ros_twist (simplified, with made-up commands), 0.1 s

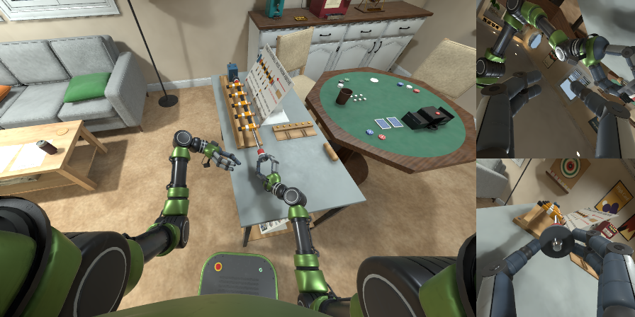R 575 -88 862, 95 30 5, 17 -69 71, 41, tips 0 -29 145, 12 30 146, -12 29 146. L 487 45 952, -51 -86 -5, 70 -37 -61, 40, tips 0 30 145, 12 -28 147, -12 -27 146. Base. Camera 105 5 1543, 57 4 -82, 6 -100 0

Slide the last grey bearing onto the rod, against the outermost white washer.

right_twist: {linear: {x: 0.000, y: 0.000, z: 0.000}, angular: {x: 0.00, y: 0.00, z: 0.00}}
right_gripper: {position: 0.027}
right_thumb: {thumb_x: 0.000, thumb_y: 0.000, thumb_z: 0.000}
right_index: {index_x: 0.000, index_y: 0.000, index_z: 0.000}
right_middle: {middle_x: 0.000, middle_y: 0.000, middle_z: 0.000}
left_twist: {linear: {x: 0.000, y: 0.000, z: 0.000}, angular: {x: 0.00, y: 0.00, z: 0.00}}
left_gripper: {position: 0.040}
left_thumb: {thumb_x: 0.000, thumb_y: 0.000, thumb_z: 0.000}
left_index: {index_x: 0.000, index_y: 0.000, index_z: 0.000}
left_middle: {middle_x: 0.000, middle_y: 0.000, middle_z: 0.000}
cmd_vel: {linear: {x: 0.000, y: 0.000}, angular: {z: 0.00}}
